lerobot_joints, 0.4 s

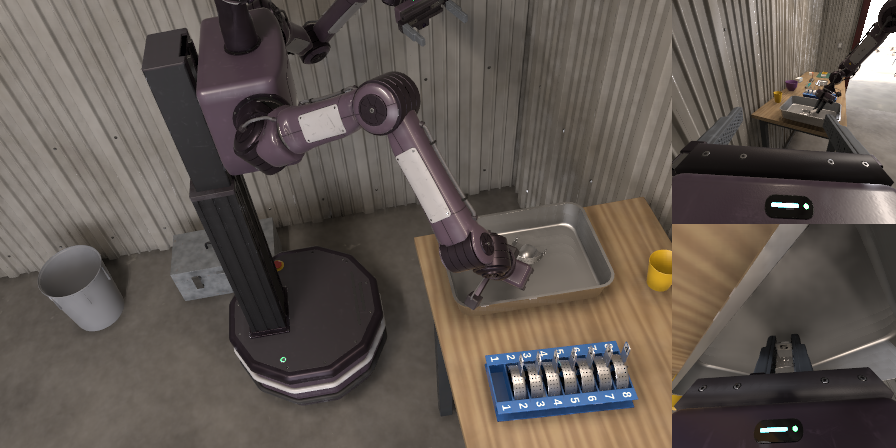R joints 124 21 140 87 57 20 124, 522 -435 23, 33 35 -88, -73 68 0, 19. L joints 24 39 5 119 -65 13 -121, 504 104 286, 39 -92 -7, -92 -39 -8, 110. Torso joints 668. Camera 231 -1191 1140, -4 66 -75, 98 -11 -14
{"right_j1.pos": 123.9, "right_j2.pos": 20.8, "right_j3.pos": 139.8, "right_j4.pos": 87.0, "right_j5.pos": 56.6, "right_j6.pos": 20.4, "right_j7.pos": 123.8, "right_grip.pos": 17, "left_j1.pos": 23.7, "left_j2.pos": 38.6, "left_j3.pos": 4.9, "left_j4.pos": 118.9, "left_j5.pos": -64.6, "left_j6.pos": 12.9, "left_j7.pos": -121.0, "left_grip.pos": 100, "t1.pos": 668.4}

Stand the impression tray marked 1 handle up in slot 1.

{"right_j1.pos": 123.9, "right_j2.pos": 20.8, "right_j3.pos": 139.8, "right_j4.pos": 87.0, "right_j5.pos": 56.6, "right_j6.pos": 20.4, "right_j7.pos": 123.7, "right_grip.pos": 40, "left_j1.pos": 23.7, "left_j2.pos": 38.5, "left_j3.pos": 4.9, "left_j4.pos": 118.9, "left_j5.pos": -64.6, "left_j6.pos": 12.9, "left_j7.pos": -121.0, "left_grip.pos": 100, "t1.pos": 668.4}
